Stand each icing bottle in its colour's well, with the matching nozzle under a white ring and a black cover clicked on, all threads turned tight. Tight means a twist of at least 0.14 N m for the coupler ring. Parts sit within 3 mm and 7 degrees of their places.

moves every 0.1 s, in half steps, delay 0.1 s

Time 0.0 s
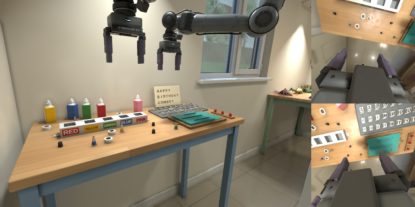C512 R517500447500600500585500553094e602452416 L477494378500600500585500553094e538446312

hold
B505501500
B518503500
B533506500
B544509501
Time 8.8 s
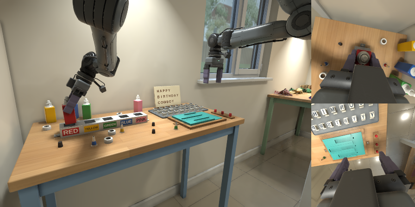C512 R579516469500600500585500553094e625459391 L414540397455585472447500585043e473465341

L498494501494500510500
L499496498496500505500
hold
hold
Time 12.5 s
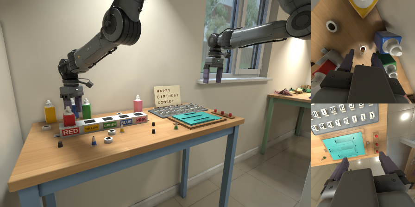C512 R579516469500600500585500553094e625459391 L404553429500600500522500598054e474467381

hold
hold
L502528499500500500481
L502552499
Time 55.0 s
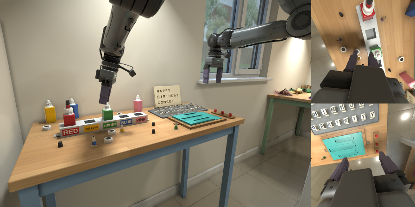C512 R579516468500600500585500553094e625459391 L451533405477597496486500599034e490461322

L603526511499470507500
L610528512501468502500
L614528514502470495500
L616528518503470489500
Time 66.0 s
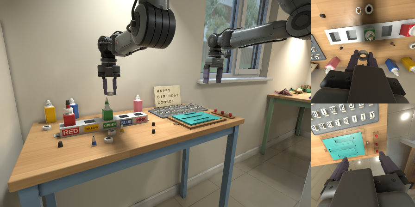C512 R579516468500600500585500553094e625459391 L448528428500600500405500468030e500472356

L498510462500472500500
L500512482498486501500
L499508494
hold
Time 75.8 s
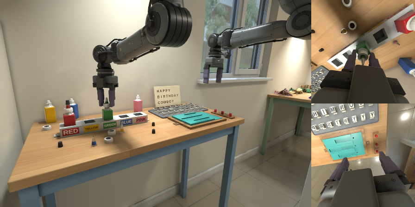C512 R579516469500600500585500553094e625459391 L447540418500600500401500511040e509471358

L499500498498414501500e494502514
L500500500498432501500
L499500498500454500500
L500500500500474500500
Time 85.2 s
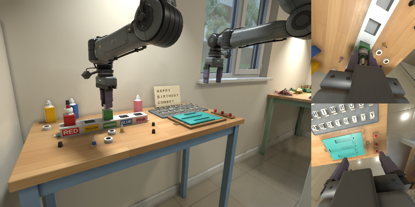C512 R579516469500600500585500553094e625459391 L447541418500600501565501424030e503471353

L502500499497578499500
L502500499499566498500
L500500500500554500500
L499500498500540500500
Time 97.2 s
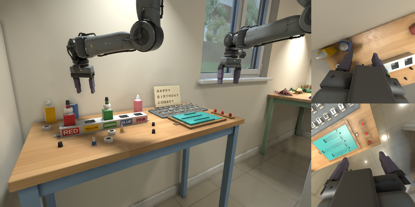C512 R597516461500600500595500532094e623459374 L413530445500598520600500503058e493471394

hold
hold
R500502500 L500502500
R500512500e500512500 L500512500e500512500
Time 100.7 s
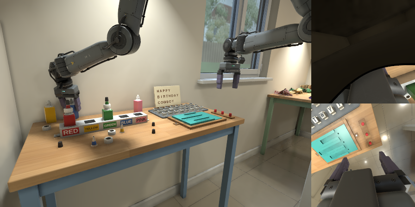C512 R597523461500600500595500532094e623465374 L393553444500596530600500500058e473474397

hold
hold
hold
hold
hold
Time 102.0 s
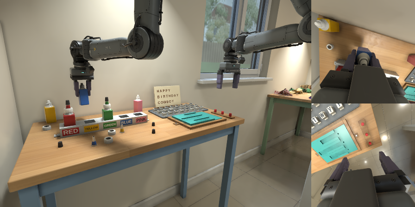C512 R597522461500600500595500532094e623465374 L414531439491599509574500567043e492478385

L626478474490416482500
L625484475496416493500
L616492477500418503500
L601504478501426513500
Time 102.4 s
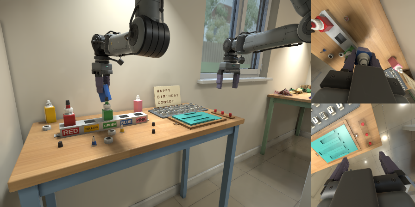C512 R597522461500600500595500532094e623465374 L441526434497600500518500598043e496477365

L590516481499432520500
L578536482496436522500
L561554481491440524500
L532556485492452521500
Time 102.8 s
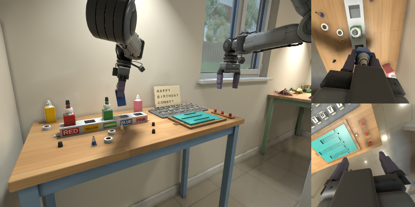C512 R597523461500600500595500532094e623465374 L460532430482598493467500594043e477470347

L509548489492466515500
L502530493494480508500
L499512496
hold
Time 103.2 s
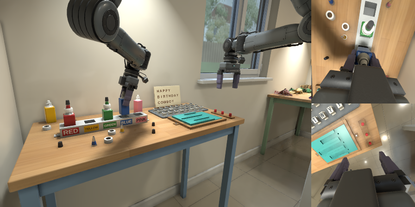C512 R597522461500600500595500532094e624465374 L463540428475596484446500584043e464469354

hold
hold
L499520501
L499540501
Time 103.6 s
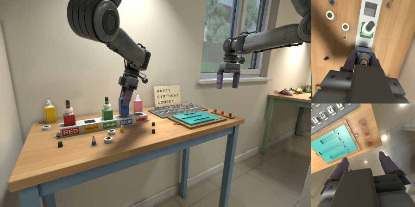C512 R597522461500600500595500532094e623465374 L463541428475596484447500585043e464469354

L501546501
L501540501
L501524501503500500500
L501508501
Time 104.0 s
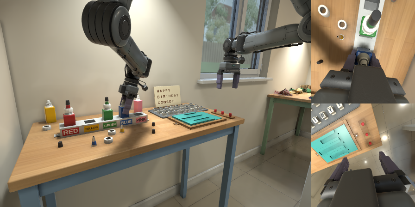C512 R597523461500600500595500532094e624465374 L463551428475595484447500585043e471472355

L501502501
hold
hold
L501500501500500500515
hold
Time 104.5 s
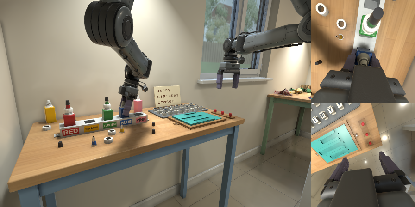C512 R597523461500600500595500532094e623465374 L463551428475596485447500585043e473472354

hold
hold
hold
hold
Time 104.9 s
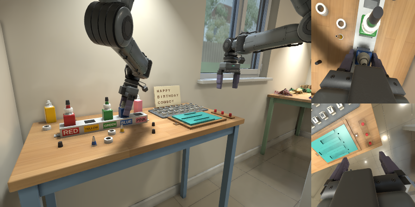C512 R597522461500600500595500532094e623465374 L463551428475596485447500585058e473472355

L499494499
L499468499
L500440500
L499428501
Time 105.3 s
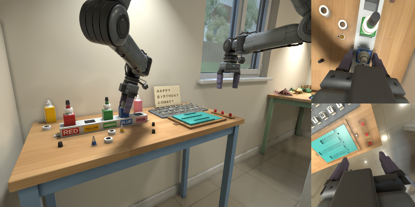C512 R597522461500600500595500532094e623465374 L463546428475596485447500585058e470471354

L501430504499504499500
L505448530500522494500
L512472564505544490500
L522488598505564485500
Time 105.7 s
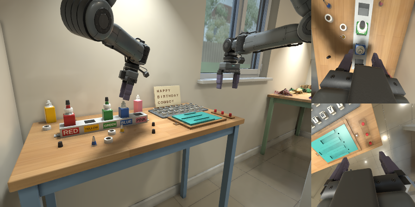C512 R597523461500600500595500532094e623465374 L463533433476596489458500591058e460468355

L527494621504578480500
L527498631501582480500
L528502625498582480500
L524504612497576481500
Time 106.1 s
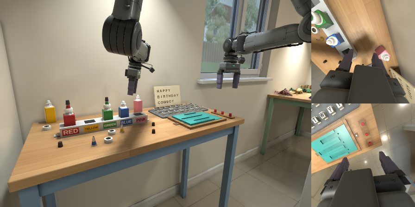C512 R597522461500600500595500532094e624465374 L469532460488599501515501599058e478476367

L521506596495568486500
L517508570496550490500
L510510545496532493500
L504510520497516497500
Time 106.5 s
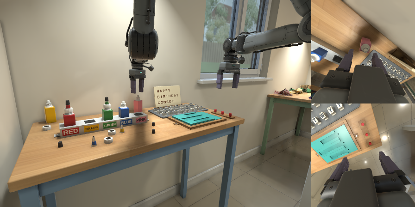C512 R597522461500600500595500532094e624465374 L474534479499600501558500582058e490478388

L501508504
hold
hold
hold
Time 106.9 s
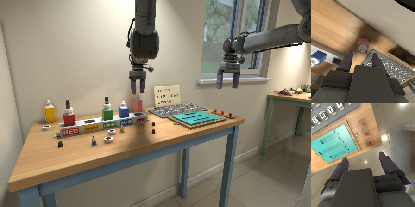C512 R597523461500600500595500532094e623465374 L474535480500600500561500579058e491478392

L499528499
L500556497
L501568499
L499568501
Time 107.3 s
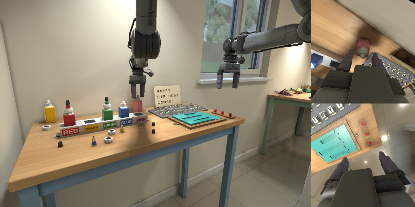C512 R597523461500600500595500532094e623465374 L474543480500600500561500579058e492478392

L499552499
L501532499
L500514500
hold
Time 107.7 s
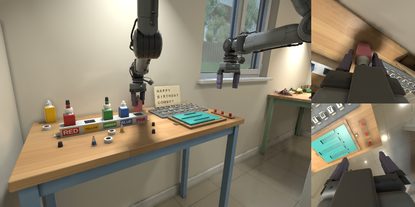C512 R597522461500600500595500532094e623465374 L474553480500600500561500579058e493477394

hold
hold
L500500500500498500479
hold
hold
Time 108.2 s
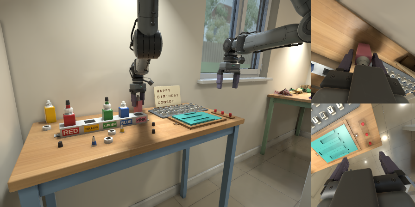C512 R597523461500600500595500532094e623465374 L474553480500600500560500580058e493477394

hold
hold
hold
hold
hold
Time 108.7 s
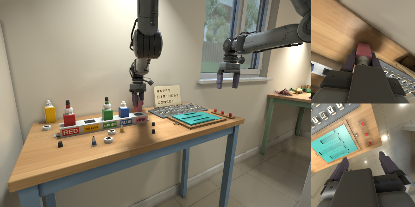C512 R597522461500600500595500532094e623465374 L474553480500600500560500580044e493477394

L500496500500502500500
L501476492500506500492
L501452480500510500500
L506446447500516500500
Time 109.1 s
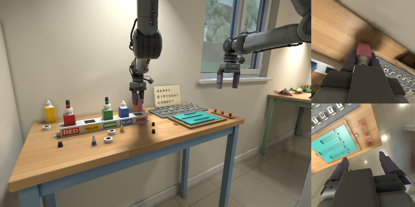C512 R597522461500600500595500532094e623465374 L474550479500600500563500578043e493477393

L512454412500522500500
L516470385500526500500
L514482380499526499500
L514490392499524499500
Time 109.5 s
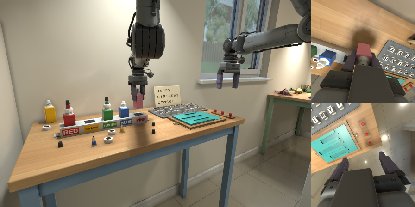C512 R597523461500600500595500532094e623465374 L477541458500600501575500566043e495478373

L511494407500520500500
L510502430500516500500
L506508455500510500500
L504508480500504500500
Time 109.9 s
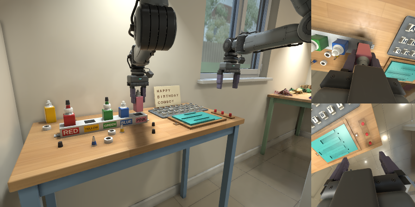C512 R597523461500600500595500532094e623465374 L479540439500600501584500555043e500474353

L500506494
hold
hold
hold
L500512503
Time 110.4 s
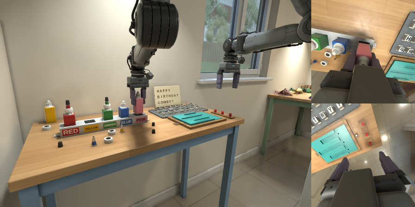C512 R597522461500600500595500532094e623465374 L480541438500600501584500554043e501473350

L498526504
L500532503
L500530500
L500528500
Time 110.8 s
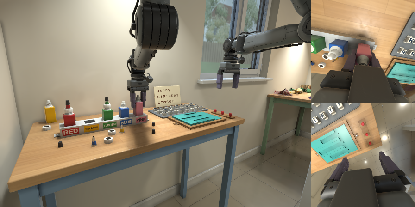C512 R597522461500600500595500532094e623465374 L479546438500600501584500554038e501474352

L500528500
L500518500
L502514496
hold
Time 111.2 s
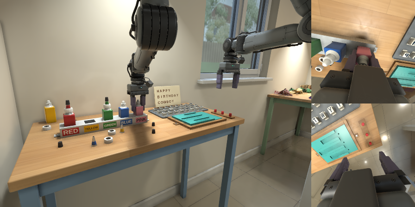C512 R597522461500600500595500532094e623465374 L479550439500600501584500554039e501474353

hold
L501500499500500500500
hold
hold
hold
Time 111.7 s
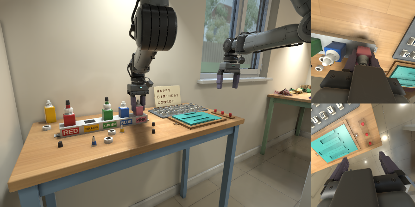C512 R597523461500600500595500532094e623465374 L479550439500600501584500554039e500474353

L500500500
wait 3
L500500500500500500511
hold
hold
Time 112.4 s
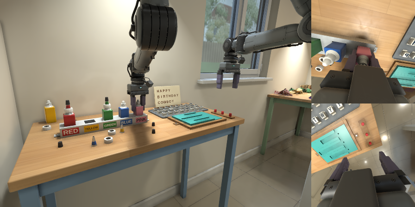C512 R597522461500600500595500532094e623465374 L479550439500600501584500554039e501474353

hold
L500494500
L500474497499500499500
L500450494
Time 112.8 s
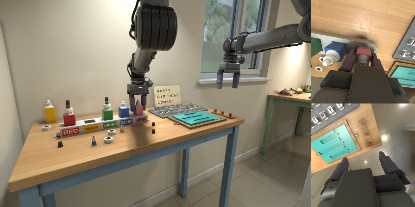C512 R597522461500600500595500532094e623465374 L479550439500600501584500554050e501474353

L492420494500498500500
L476406491499494501500
L453420486499492501500
L429442480500492500500
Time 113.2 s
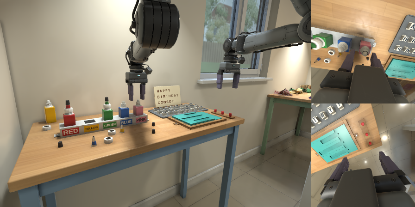C512 R597522461500600500595500532094e623465374 L477533437500600500583500555050e501473350

L404472473500490500500
L388498471500490500500
L384518466500490500500
L384532466499490501500
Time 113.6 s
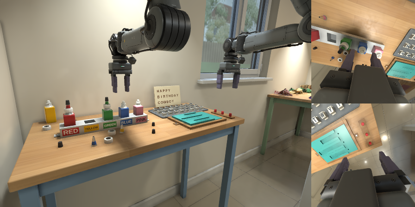C512 R597523461500600500595500532094e623465374 L457526432500600501579499561050e508474357

L384540466499490501500
L386544468499490501500
L390550469499490501500
L394556471500490503500
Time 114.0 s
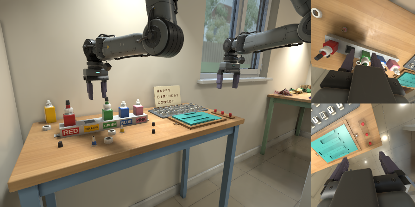C512 R597522461500600500595500532094e623465374 L432534424501600500574499567050e505477371

L411560475500490503500
L432560480499492501500
L458554489500494500500
L480542496
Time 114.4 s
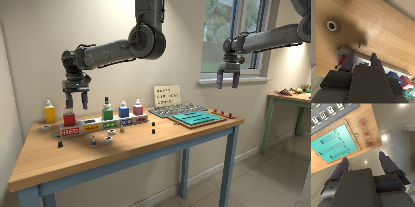C512 R597522461500600500595500532094e623465374 L413547419501600500569500572050e493479380

L493526498500498503500
L499512499
hold
hold
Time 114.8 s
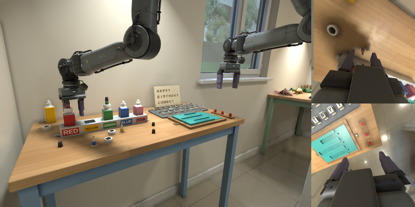C512 R597522461500600500595500532094e623465374 L410553418500600500568500573050e490478381

L500504500500500500484
L500526500
L497548500
L499548501
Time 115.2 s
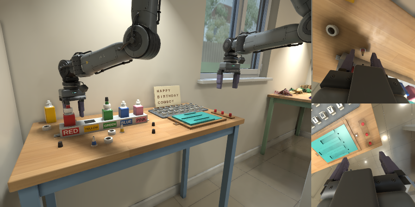C512 R597523461500600500595500532094e623465374 L410556418500600500568500573050e490478381

L499534501
L500516500
hold
hold
